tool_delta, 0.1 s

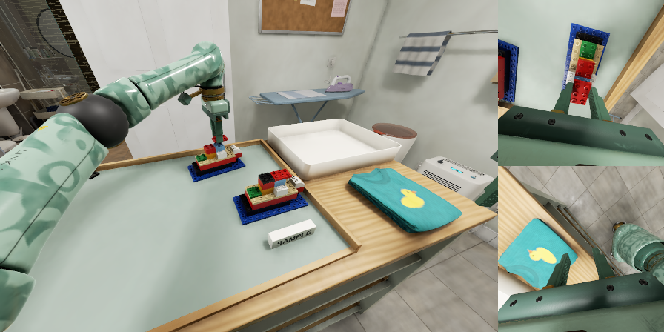R 442 232 192, 0 100 0, -19 0 -98, 42. L -105 237 510, 0 100 1, -47 0 88, 31. Base. Head 20 35. Camera 369, 0 57 82, 100 0 0

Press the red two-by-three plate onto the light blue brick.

R500500500 L500500510500500499469 B500500500
